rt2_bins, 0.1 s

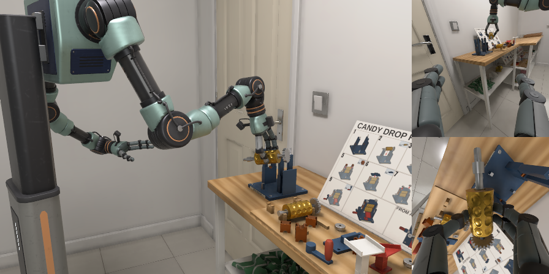R 533 -358 1008, 24 -15 -96, 91 37 17, 37, tips 0 -26 145, 12 28 147, -12 28 147. L 374 225 931, 44 -90 -2, -88 -43 -19, 126, tips 0 75 145, 12 -74 147, -12 -74 147. Base. Camera -317 -1098 1339, 60 76 -23, 78 -62 -2

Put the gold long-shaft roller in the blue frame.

0 135 132 133 133 119 115 211 128 128 128 128 128 128 128 128 128 128 128 128 128 128 128 0 128 128 128 128 128 128 128 128 128 128 128 128
